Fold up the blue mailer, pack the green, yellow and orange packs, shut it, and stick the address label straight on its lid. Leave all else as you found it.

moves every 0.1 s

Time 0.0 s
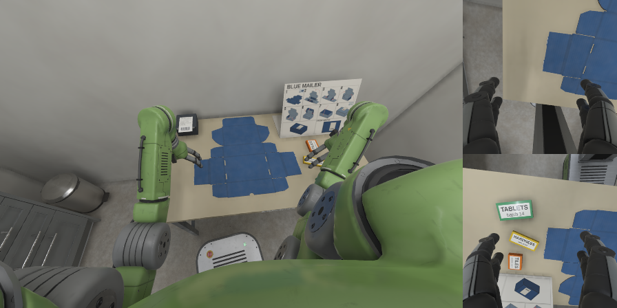C558 R602648335500600500403500477126t518426647i518574647m482574647r482426647e561609274 L451642325500600500597500523126t518574647i518426647m482426647r482574647e450607252 E486557

R499499499 L499499499
B495498498
B484494492
L501499497 B472489486
B469488485
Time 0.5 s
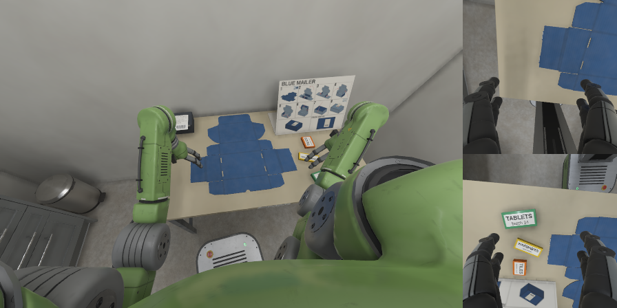C559 R603648333500600500403500477126t518426647i518574647m482574647r482426647e561609273 L452643323500600499597500523126t518574647i518426647m482426647r482574647e451607251 E486557

B477491490
hold
hold
hold
hold
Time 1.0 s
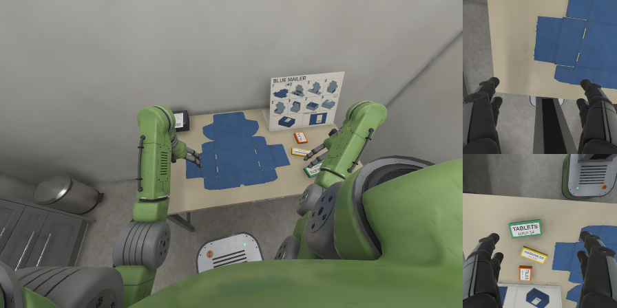C559 R602648335500600500403500477126t518426647i518574647m482574647r482426647e561609273 L451643325500600499597500523126t518574647i518426647m482426647r482574647e451607252 E486557

hold
hold
hold
hold
hold
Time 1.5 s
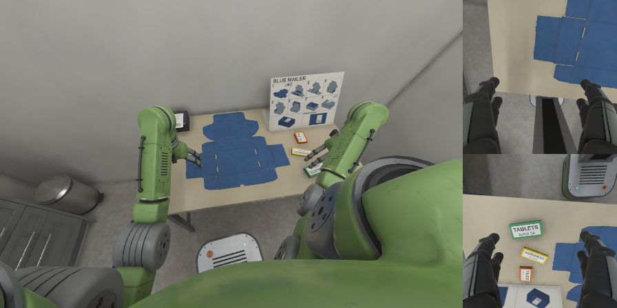C558 R602648335500600500403500477126t518426647i518574647m482574647r482426647e560609275 L451642325500600500597500523126t518574647i518426647m482426647r482574647e449607253 E486557

hold
E501500
E514500
E536500
E554500
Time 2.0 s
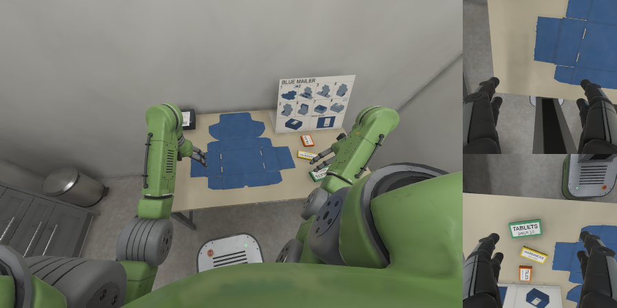C558 R610648327500600500401500485126t518426647i518574647m482574647r482426647e564609269 L459642328500600500599500515126t518574647i518426647m482426647r482574647e452607256 E491557

E554500
L499500499
hold
R499499499
hold
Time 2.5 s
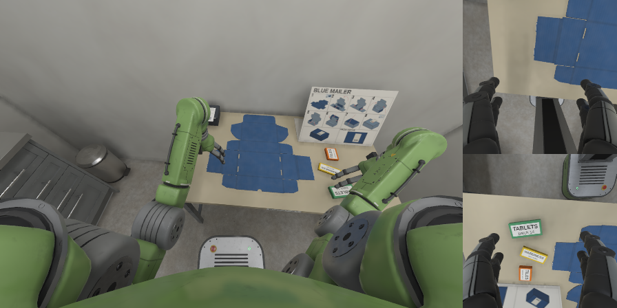C558 R624648308500600500400500500126t518426647i518574647m482574647r482426647e569609259 L475642333500600500600500500126t518574647i518426647m482426647r482574647e457607263 E500557

hold
hold
hold
R501505503501493497500t500504500i500496500m500496500r500504500 L498508503503504501500t500495500i500505500m500505500r500495500
R504512508503485494500t500510500i500490500m500490500r500510500 L496517509507509501500t500490500i500510500m500510500r500490500
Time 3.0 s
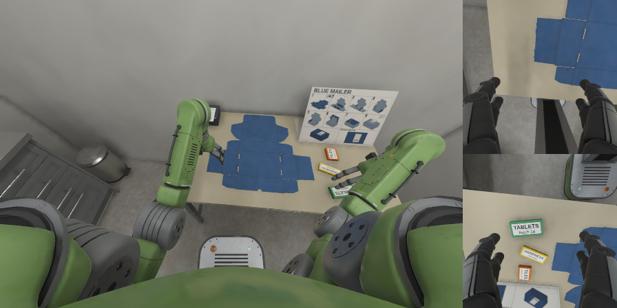C558 R624650309502600501400503494126t518429647i518571647m482571647r482429647e569610259 L474645335499600503600501496126t518571647i518429647m482429647r482571647e457609264 E500557

R509519515504475489500t500512500i500489500m500489500r500511500 L494526519514513502500t500488500i500512500m500512500r500488500
R514522522505469484500t500510500i500489500m500489500r500511500e496514500 L492529530520514503500t500490500i500511500m500511500r500489500e497535489
R520521528506467479500t500507500i500489500m500489500r500511500 L489525540525511504500t500493500i500511500m500511500r500489500
R524516530507468475500t500505500i500489500m500489500r500511500 L486516545528507505500t500495500i500511500m500511500r500489500
R528508530506471471500t500505500i500489500m500489500r500511500 L481505546530504506500t500495500i500511500m500511500r500489500
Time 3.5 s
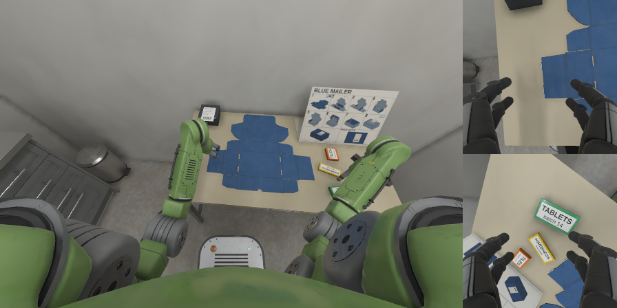C558 R635659323531594518424535446094t518443647i518553647m482553647r482447647e566620258 L469656354496591540597514480094t518557647i518447647m482447647r482553647e455625260 E500557

R531499530504474468500t500506500i500489500m500489500r500511500 L477495544530501507500t500494500i500511500m500511500r500489500
R533489528501477465500t500507500i500489500m500489500r500511500 L473486541530499509500t500493500i500511500m500511500r500489500
R533481524499480463500t500508500i500489500m500489500r500511500 L470479537529498511500t500492500i500511500m500511500r500489500
R530472521497483462500t500509500i500489500m500489500r500511500 L468472532528497513500t500491500i500510500m500510500r500490500
R526466518496485462500t500509500i500495500m500495500r500505500 L468467527527497515500t500491500i500505500m500505500r500495500
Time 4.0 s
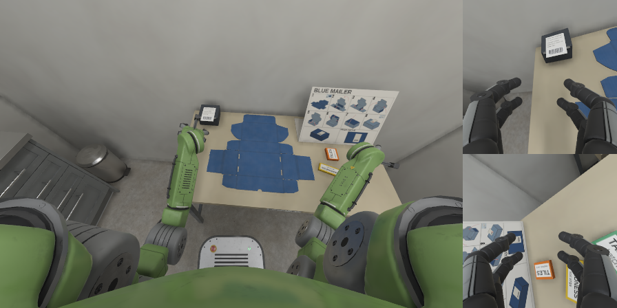C558 R653650337570562534481563425066t518455647i518537647m482537647r482463647e562627256 L454646375480559578592538495066t518545647i518463647m482463647r482537647e454633255 E500557

R520460516494487461500t500509500i500496500m500496500r500504500e495515497 L470462521526497517500t500491500i500504500m500504500r500496500e499504495
R515456514492488461500t500509500 L472459517525498519500t500491500
R508453514490489461500t500506499i500487498m500487498r500513498 L476456512524499520500t500493499i500514498m500514498r500486498
R502451515489490462500t500501500i500499500m500499500r500501500 L480452508524499522500t500499500i500501500m500501500r500499500
R494452516488490462500t500501500 L486452504522500523500t500499500
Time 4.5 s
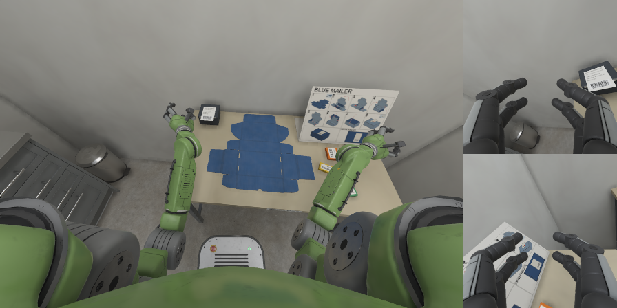C558 R659625345588514545535543417050t518464647i518530647m482530647r482470647e560632255 L442622383466513593574565518049t518535647i518470646m482470646r482530646e453635252 E500557

R488453517487491462500t500501500 L492452501520501525500
R481456518485492463500 L500454498519502527500
R476459520484492463500 L507456496517503529500
R471463522484492464500 L515462495514505530500
R466470524483492464500 L522467495512506531500
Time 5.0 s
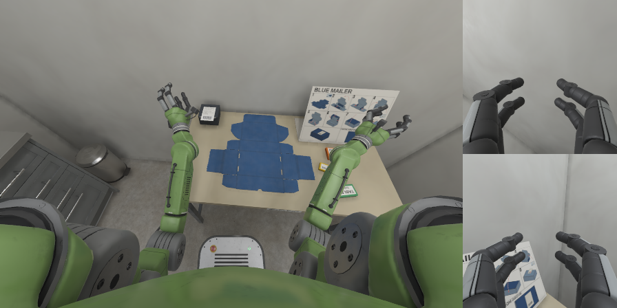C558 R647604356576474559558487420053t518465647i518534647m482534647r482466647e559635255 L446599382477470593539585537053t518535647i518466647m482466647r482534647e452638251 E500557

R462477525481492465500 L528474496509506532500
R460484526480492466500 L532482497507507533500
R458490526480492467500 L535492498504507533500
R457496527479492467500 L537501499501507533500
R458503526478492468500 L536509502498507532500
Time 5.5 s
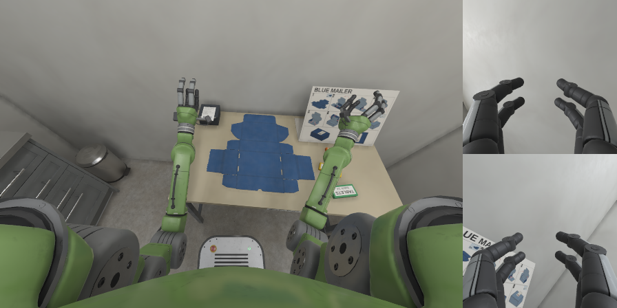C558 R625599371547463580542429443053t518465647i518534647m482534647r482466647e559641256 L465594382510459591491590542053t518535647i518466647m482466647r482534647e452643251 E500557

R460508525478493469500 L534515504496507532500
R461515524478493469500 L531522507494507531500
R463521523477492469500 L528529509492506531500
R466528521475492469500 L522536510490505530500
R470533519474493469500 L517540510488504529500
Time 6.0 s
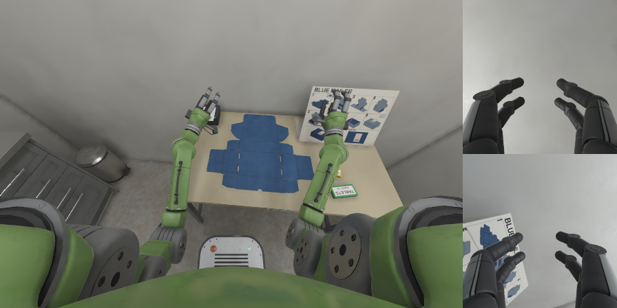C558 R606611384520483597498401483053t518465647i518534647m482534647r482466647e559643258 L480610386536485592447578533053t518535647i518466647m482466647r482534647e452641254 E500557

R475538516474493470500 L511543511486503528500
R480541513473493471500 L506544511485502527500
R486543508472493472500 L500545509483501526500
R491544503472494472500 L495545507482500526500
R495545498471494473500 L490544506481498525500
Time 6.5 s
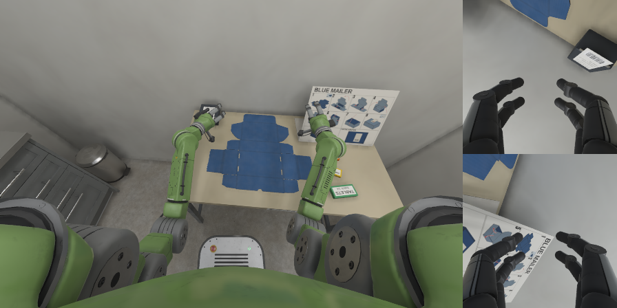C558 R598635389511525596448419526053t518465647i518534647m482534647r482466647e560642262 L481635392535529589416551516053t518534647i518466647m482466647r482534647e453638261 E500557

R499543494470494474500 L486543504480497524500
R504540489468493474500 L484540501479497524500
R507537485467493475500 L483537498477496523500
R508532480466492477500 L484532494475496523500
R508527476465491478500 L488527490473496523500
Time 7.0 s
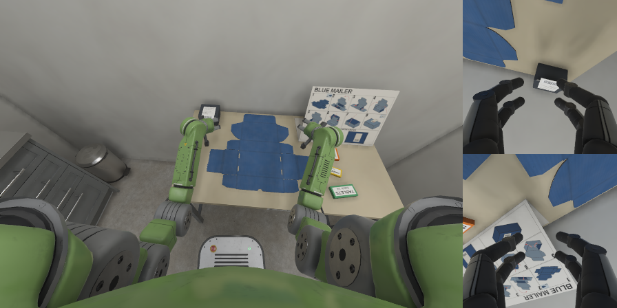C558 R601656382520568570417474549053t518465647i518534647m482534647r482466647e561639268 L473656391508571570401514497053t518534647i518466647m482466647r482534647e456633272 E500557

R505518474463488480500 L498518485472497522500
R501511473462485483500 L510510480471499520500
R495501475464482487500 L522500478472503518500
R490494478467480491500 L530494478474507515500
R489489485474481494500 L529491482480507511500
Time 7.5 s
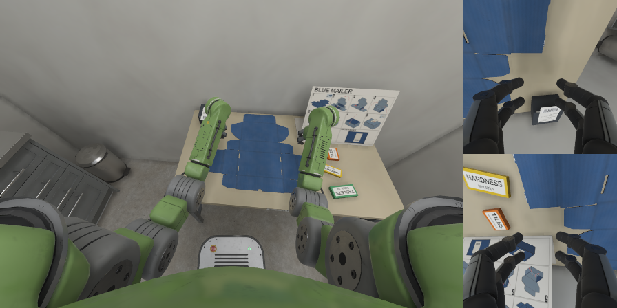C558 R600660369527591531405519526053t518465647i518534647m482534647r482466647e562631281 L479659381483592535402482501053t518534647i518466647m482466647r482534647e466620288 E500557

R491489491482485497500 L522492486486506507500
R493493496490492499500 L513494492492504503500
R496497498496497500500
L500500498
hold
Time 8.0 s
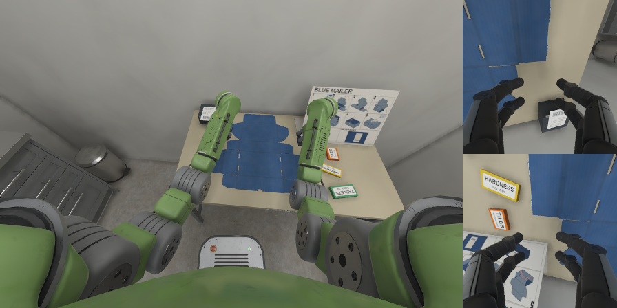C558 R598657366526595518404525509053t518465647i518534647m482534647r482466647e562627286 L485657377479595523403476509053t518534647i518466647m482466647r482534647e471615292 E500557

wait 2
R499499498
L500499498
R498498498
L499499498
hold
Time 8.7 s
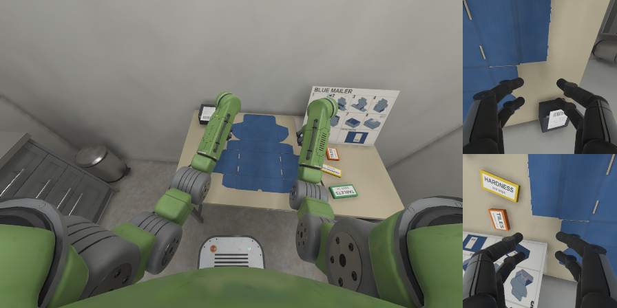C558 R597657366526595518403525509053t518465647i518534647m482534647r482466647e562628286 L485657377479595523403476509053t518534647i518466647m482466647r482534647e471615292 E500557

hold
R503520509 L498520509
R506542518 L497542519
R506554520 L497554522
R504553517 L498552518500500500500
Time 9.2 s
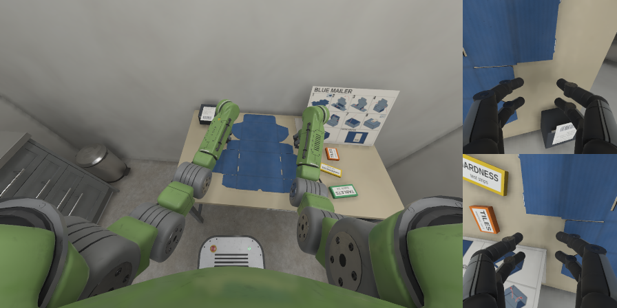C558 R599671372526595518403524509053t518465647i518534647m482534647r482466647e563628288 L484671383479595523403476509053t518534647i518466647m482466647r482534647e471615296 E500557

R501543508501500500500 L499542509
R498528500 L500528500
R495513492 L502513492
R493504486i500501500 L502504486
R494504482 L501504482
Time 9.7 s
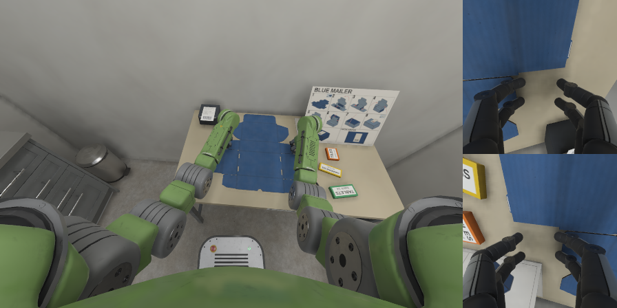C558 R599684372526595519403524509049t518465647i518531646m482534647r482466647e562630287 L485684383479595523403476509050t518534647i518469646m482466647r482534647e472617297 E500557

R496503478i500504501 L499503479i500496501
R497503468i500506501 L497503470i500495501
R497503458 L496503461i500493501
R496503452499501500500i500507501 L496503455500501501500
R496503451i500508502 L495503454i500492502
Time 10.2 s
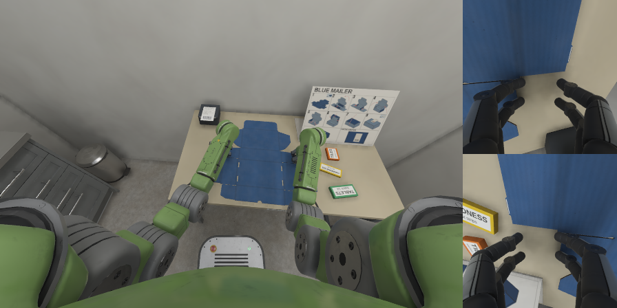C558 R597684354525595519403524510050t518465647i518532646m482534647r482466647e559637272 L485684366479595524403477510050t518534647i518468646m482466647r482534647e468626282 E500557

R496503453i500508502 L495503455i500492502
R496503454i500508502 L496503455i500492502
R496504453 L496504456i500492501
R496504453i500508501 L496504456
R497504456 L496504458i500492501
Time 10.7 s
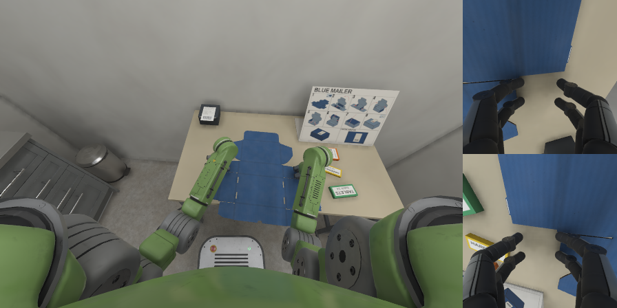C558 R595683331525595519403524510052t518465647i518533646m482534647r482466647e554642252 L483684345480595524403477509052t518534647i518467646m482466647r482534647e462633263 E500557

R497504462 L496504463499501501500
R498504473 L497504474i500492502
R499503483i500508502 L498503485
R501498494 L498498495
R502491500 L497492500
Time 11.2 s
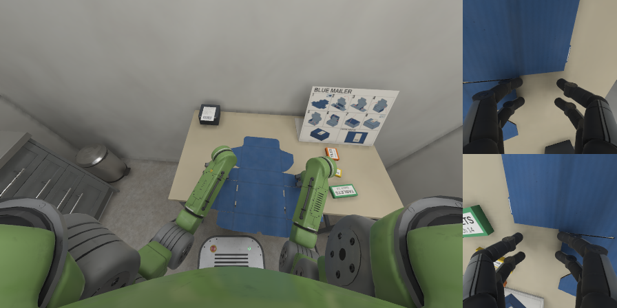C558 R595683323525595518403524510057t518465647i518538648m482534647r482466647e550643242 L482683336479595523403476511057t518534647i518462648m482466647r482534647e458634254 E500557

R501479498502500499500 L497480497501500500500e499499498
R499471491504499499500i500498499 L497471491503500500500i500502499e496500492
R499478490i500494499e498500494 L498478491503501500500i500505499
Ri500494499e500501499 L499491495i500506499
hold
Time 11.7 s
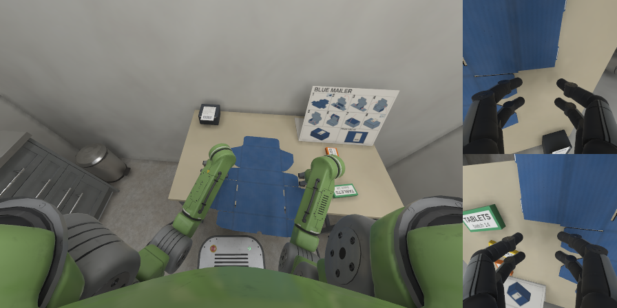C558 R595673321526594522404524510054t518465647i518536647m482534647r482466647e550642241 L481674334480594527403476511054t518534647i518464647m482466647r482534647e457634253 E500557

R500500501
hold
hold
B497498498
B489493492
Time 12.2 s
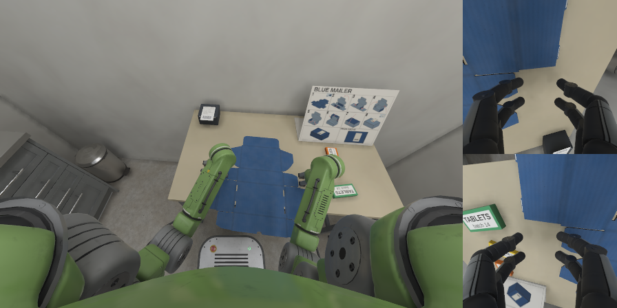C558 R595674320526594521404524510054t518465647i518535647m482534647r482466647e550642240 L481674333480594526403476511053t518534647i518465647m482466647r482534647e457633252 E500557

B478487484
B467480476
B457475469
B450470464
B445468460
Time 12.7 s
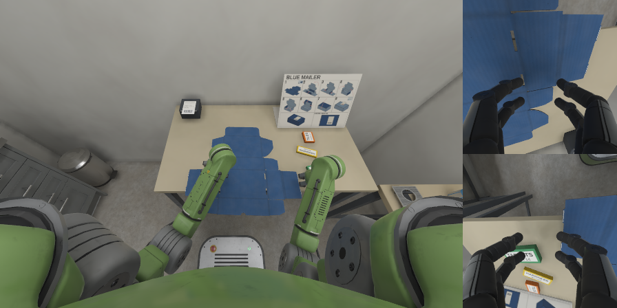C558 R595674319526594521404524510054t518465647i518535647m482534647r482466647e550642239 L481674333480594526403476511053t518534647i518465647m482466647r482534647e457633251 E500557

B443467459
B445469460
B449471463
B455474467
B464479474
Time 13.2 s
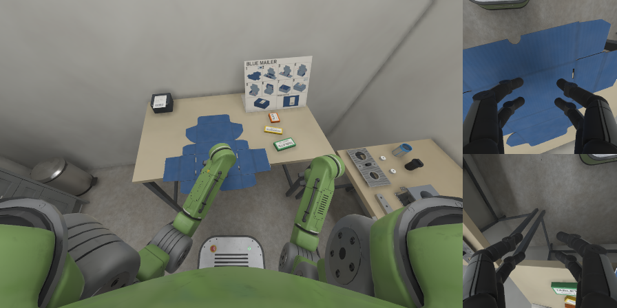C558 R594674321526594522403524510054t518465647i518535647m482534647r482466647e547642244 L480674335479594527404476510053t518534647i518465647m482466647r482534647e455634255 E500557

B475485481
B486492490
hold
hold
hold
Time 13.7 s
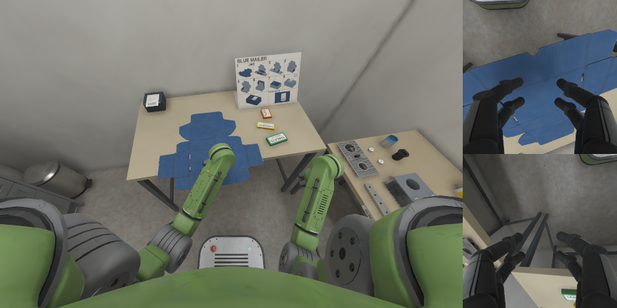C558 R595674320526594521404524510054t518465647i518535647m482534647r482466647e550642241 L481674334480594526403476510053t518534647i518465647m482466647r482534647e457633252 E500557

hold
hold
hold
hold
hold
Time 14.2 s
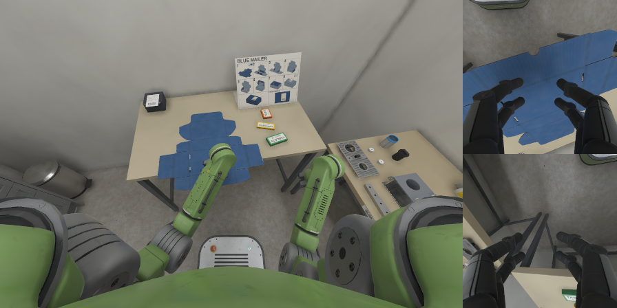C558 R595674320526594521403524510054t518465647i518535647m482534647r482466647e549642241 L481674334479594526404476511053t518534647i518465647m482466647r482534647e457633253 E500557

hold
hold
R473499499501498500500t500498500i500502500m500503500r500497500 L488501512498496497500t500502500i500498500m500497500r500503500
R446498499503496501500t500492500i500508500m500508500r500492500 L478502524495493493500t500508500i500492500m500492500r500508500
R432498499504495501500t500487500i500513500m500514500r500486500 L472502530494491491500t500513500i500487500m500487500r500514500
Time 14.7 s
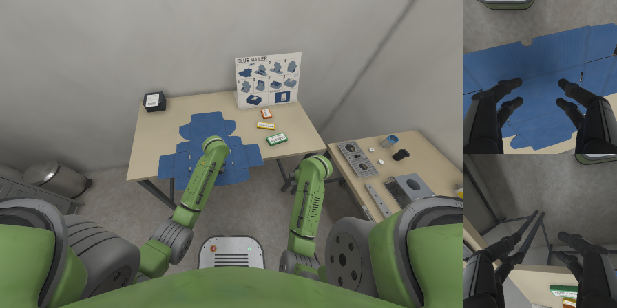C558 R581674321525594524403524507062t518461647i518539647m482539647r482461647e548641236 L475675341484597520402483505062t518539647i518461647m482461647r482539647e457633257 E500557

R431498500504496501500t500483500i500517500m500517500r500483500 L471503531494491492500t500514500i500486500m500486500r500514500
R432499500503496502500t500482500i500518499m500518499r500482499 L471503532494491492500
R433499500503495502500t500482500i500518499m500518499r500482499 L473503531495491492500
R433499500503495502500t500482500i500518500m500518500r500482500 L474504530495491492500
R432498500504495502500t500484500i500516500m500516500r500484500 L475509528494491493500
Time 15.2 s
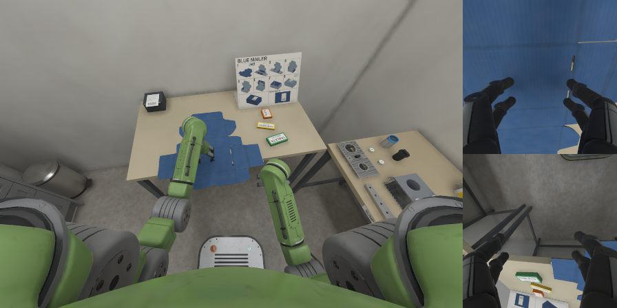C558 R546673321522592531403523501119t518432647i518567647m482567647r482433647e553640231 L462678357496600508401497490085t518551647i518450647m482450647r482550647e456628274 E500557

R432498500504495503500t500492500 L483519520494494495500
R432499499504495503500t500497500 L493529510495497497500
R434504495506495503500m500501500 L500527503497499499500
R439512488509495503500 L501517500499500500500
R456528475514497503500 L501514496499500500500
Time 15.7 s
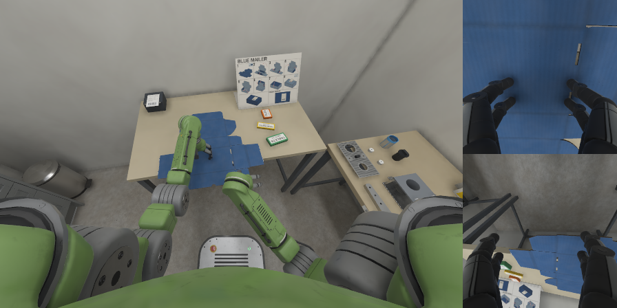C558 R513676319516588544402520496126t518426647i518574647m482574647r482426647e554640239 L459686363500600502401501486085t518551647i518450646m482450647r482551646e454625285 E500557

R475543468519498504500 Lm500499500
R492549478520498504500
R501546494518498504500
R502536512513499503500 Li500499501
R499523524509499502500
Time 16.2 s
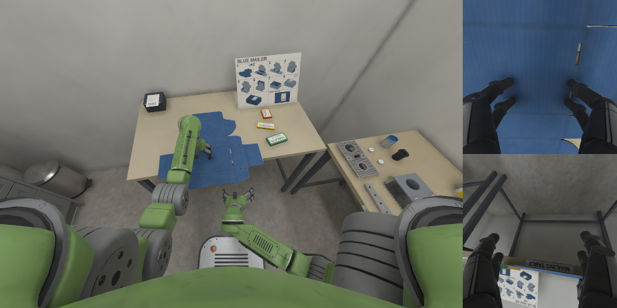C558 R510696314512573567401516500126t518426647i518574647m482574647r482426647e567642232 L458686363500600501401501486086t518551647i518450646m482450647r482552646e453625286 E500557

R498507527505499501500 Lr500499501
R500496522 Li500498501m500498500
R501483512499500501500
R502474503497500500500 Lr500499501
R503469501495500499500
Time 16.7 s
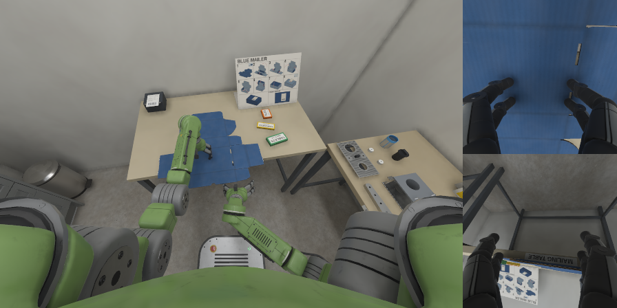C558 R510691322511572568401516499126t518426647i518574647m482574647r482426647e563642232 L459686363500600501401501486086t518551647i518450646m482450647r482551646e454625286 E500557

R502468505493500499500 Lt500499500
R501468511490501499500 Lm500498500r500498502
R500470516488501499500e474503517 Li500498501
R499473520486501499500e469502526
R499476522485501498500e466499533
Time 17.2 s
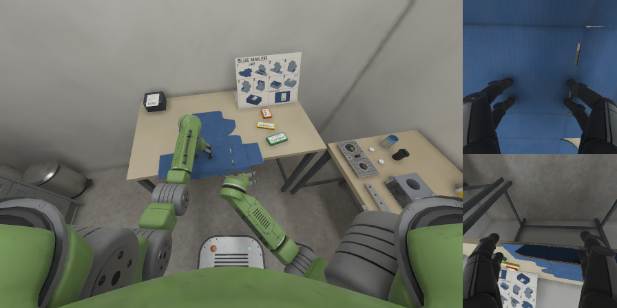C558 R511677327513584552402518495126t518426647i518574647m482575646r482426647e555642238 L459685363500600502401500485086t518550647i518449646m482448647r482551647e454625286 E500557

R498480525485501499500e468496537 Lm500501500
R498485525486501500500 Lt500501500
R498491527487500502500m500498501
R498497528488499505500m500497501
R498502529490499506500 Lr500499501
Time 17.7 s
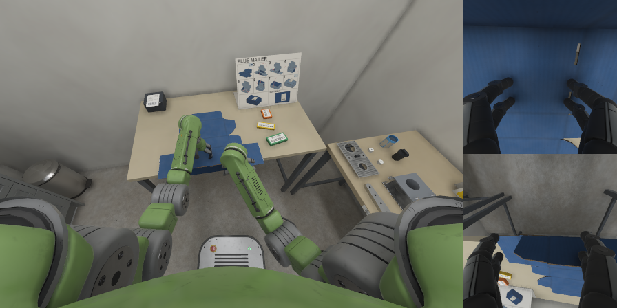C558 R510672339509594531402514488126t518426647i518574647m482576646r482426647e542639256 L459686363500600502401500485087t518551647i518449646m482449647r482551647e454625286 E500557

R498506528490500506500
R498510526491500506500m500496501 Li500499502
R498510525492500506500
R496493527493500505500
R493476532494501504500m500496502 Lr500500501
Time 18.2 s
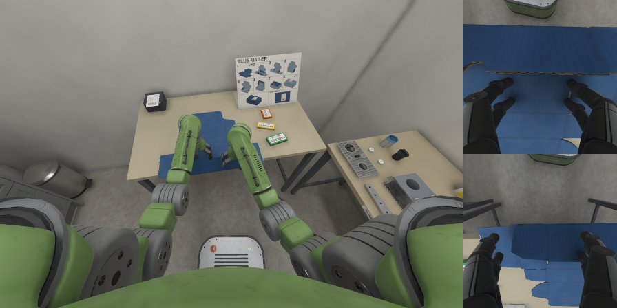C558 R509674350500598518401503485126t518426647i518574647m482574646r482426647e538634271 L459685363501600501401501485086t518551647i518449647m482449647r482551647e454625286 E500557

R488476540492501502500 Li500499501
R484489543490501499500m500498501
R483506534491501499500m500501500
R485521517494501499500m500502499
R489530494496500499500 L501514495
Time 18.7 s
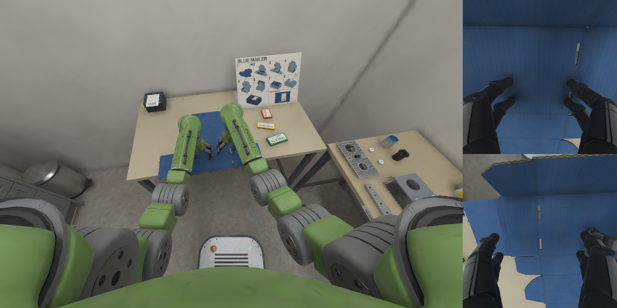C558 R502672366500600503401500485126t518426647i518574647m482572647r482426647e530621293 L459685362501600501401501485087t518551647i518449647m482449647r482551646e454625285 E500557

R492530477497500499500
R495529469498500500500m500501500
R497525472
R500524480 Li500499500
R501522490
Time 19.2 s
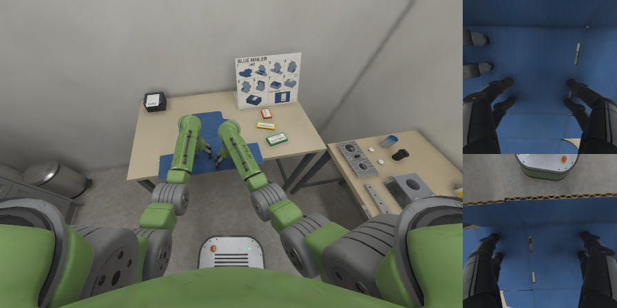C558 R500686354500600501401500486126t518426647i518574647m482574647r482426647e531628284 L459686363500600501401501485087t518551647i518449647m482449647r482551646e454625286 E500557

R500515496
Rt500501500
hold
R501513497 Li500499501
Rt500502501 L500509496
Rt500503501 L496488497500502497500r500500502
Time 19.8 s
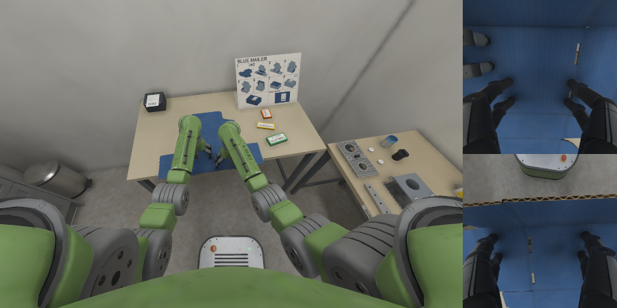C558 R499686354499600501401499485126t519425646i518574646m482574647r482425646e531629284 L459685363500600501401501485087t518551647i518448647m482449647r482551647e454625286 E500557

L489463499503502493500i500500501
R501513496503500500500 L473448506510503485500i500501500r500499500
R501513495508500501500m500499500r500502501 L458452510515504476500r500500499
R501513495511500501500t500504502 L447463513518505470500
R501513496511500501500i500499501 L443472516520505468500
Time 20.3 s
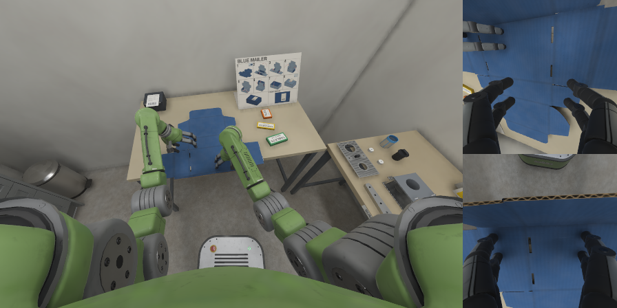C558 R500686353498599511401499485126t519425646i518575646m482574646r482425646e533632278 L444665366532593519406534494087t518551647i518449647m482449647r482551647e442623282 E500557

R501513497510500501500t500504502r500503501 L441484518521505467500
R501513497510500501500i500498501 L444496518521505469500
R501513498511500501500 L460516517516503477500
R501513499510500501500t500505502 L481533515510500486500
R501513499506500500500 L506533513505499491500
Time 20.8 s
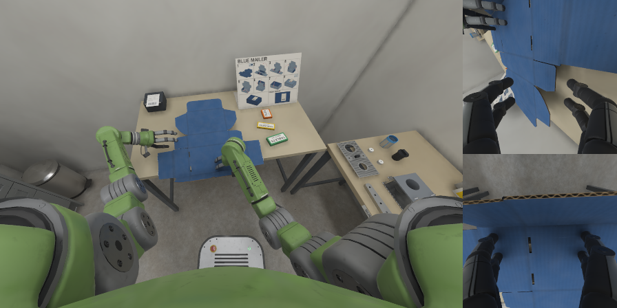C558 R500686353494595532401499485126t519425646i518574647m482574646r482425646e539638267 L422668376572557540433572516087t518551647i518449647m482449647r482551647e421619289 E500557

L523521510504500493500
Rr500504501 L532502505504501494500
Rt499505502 L533488499503501495500
Rt499506502 L532483498503502495500
Rr500504502 L530487500502503495500
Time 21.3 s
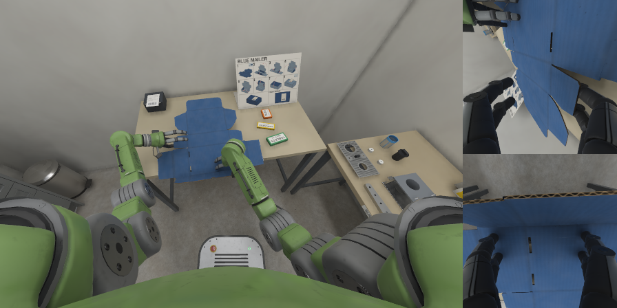C558 R500686353494594532401499485126t518425646i518575646m482575646r482426646e539638265 L436666377577548541440577522087t518552647i518449647m482449647r482551647e426624286 E500557

Ri500497501m500498501 L527499505501503497500t500499500
L526511508500502499500r500499500
R500512501499500499500 L527511509500502500500r500498500
L527506507501503500500t500499500r500497500
R500513502496500498500m500498502 L519503502505506503500
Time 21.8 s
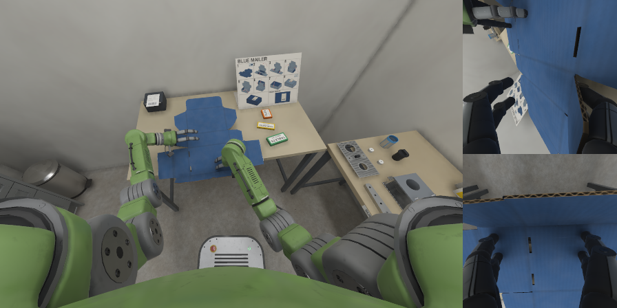C558 R500686353494594533401499485126t518426646i518574646m482575646r482425646e539639265 L451667380581546538443578527088t518553646i518449647m482449647r482552647e431625287 E500557

R500513502492500498500t500506502i500497501 L509505496510508506500r500496500
R500512502489500497500i500497501m500497502 L504507493514508509500t500496501
R500513502488500497500r500505502 L503510492516508511500t500495501r500496500
R500513502487500496500m500497501 L502511491518508512500r500495500
R500514502486500496500t500502501i500501500r500506503 L501513489519508513500i500504500m500505500r500492501
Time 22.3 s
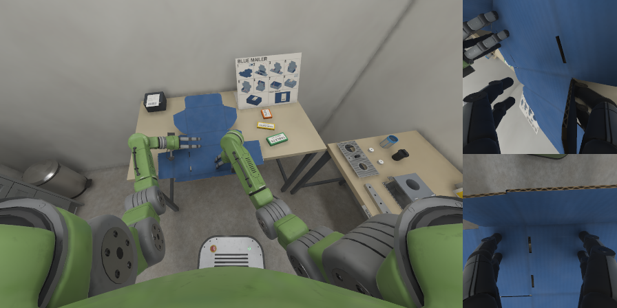C558 R500686353496598517401499485125t518430648i518572647m482574647r482425646e536635273 L452672376578549539437556554086t518551647i518449647m482449647r482556646e434629283 E500557

R500514501487500496500 L500513488520508515500t500495500i500510500m500511500r500485501
R501515501488501496500t500497499r500507503 L499513487520507516500t500493500i500512500m500513500r500483501
R501516501490501497500t500496499i500501500 L499512487519506516500t500502500i500497500m500496500r500495501
R502516500491501497500t500496499r500508503 L499511486518504516500r500496501
R502516500493501497500t500498499 L499509487517502516500r500495501
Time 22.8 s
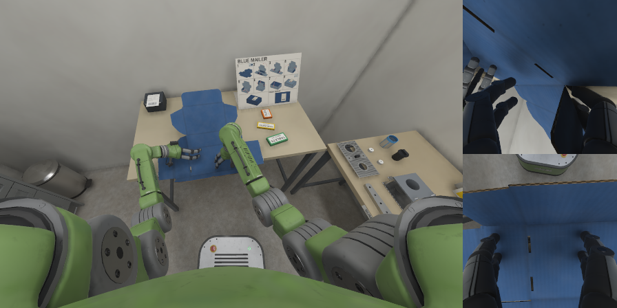C558 R500685353498600505401499484126t518426647i518574647m482575646r482424646e533630281 L451677369569554549434517574082t518550647i518452647m482452647r482558646e439636271 E500557

R502517499494501497500m500497501r500509503 L499508487516500516500r500491502
L500506487514499515500r500489502
Rr500509504 L500506487511499512500r500487502
R502516498496502499500m500494502r500510504 L500510490506499508500r500485501
R502515498 L501514494503499504500r500485501
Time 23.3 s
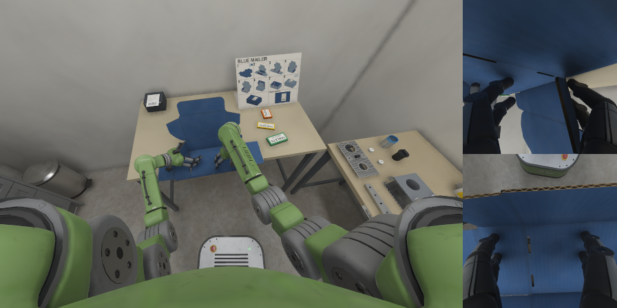C558 R500686353499600503401500484126t518426646i518575647m482576646r482424646e532629282 L450681364558556559433491574086t518552647i518450647m482450647r482553647e445640258 E500557

Rr500511504 L502513495r500487500
Ri500499500m500494503 Lt500499499
Li500499500r500491500
Rt501500500r500511503
Rm500493502 Lt500498500i500498500r500493500
